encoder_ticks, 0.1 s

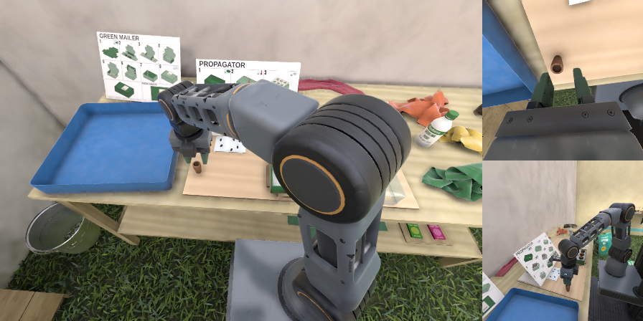R joints -47 15 101 0 65 47, 356 316 90, 0 -1 -100, 0 -100 1, 36. Torso joints 218. Base. Camera 13 171 553, 59 3 -81, 6 -100 0
1514,2218,3196,2043,2782,2587,36,218,0,0,2048

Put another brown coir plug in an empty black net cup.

1507,2235,3185,2045,2774,2593,36,218,0,0,2048
